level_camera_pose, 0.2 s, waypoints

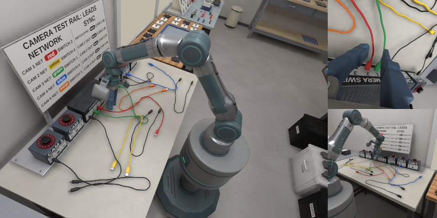R -149 755 637, -4 93 -37, -15 -37 -92, 33. Base. Camera 842, 13 74 66, 99 -17 0
R463689409496593463485463408033 B500500500

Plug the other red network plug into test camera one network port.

R477689405507593464511463408038
